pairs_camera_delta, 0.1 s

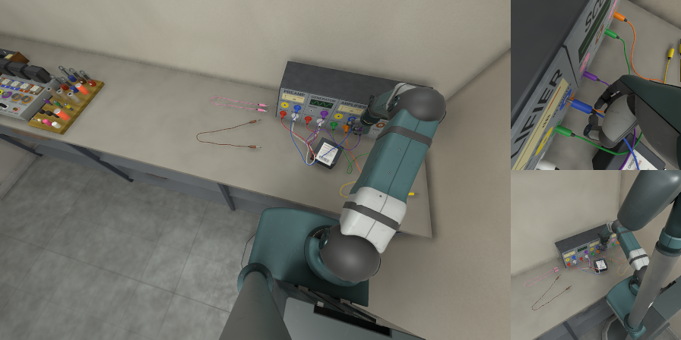R 477 -211 973, -45 -8 89, 74 53 42, 6, tips 17 32 106, 18 62 108, 6 44 66. Base. Camera 1756, 0 -41 -91

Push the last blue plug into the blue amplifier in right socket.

position x=+0 y=+0 z=+0 rotation rx=-0.1 ry=-0.2 rz=+0.1 grip=+1 thumb thumb_x=+0 thumb_y=+0 thumb_z=+1 index index_x=+0 index_y=+0 index_z=+0 middle middle_x=+0 middle_y=+0 middle_z=+6 | base forward=+0 left=+0 turn_left=+0.0
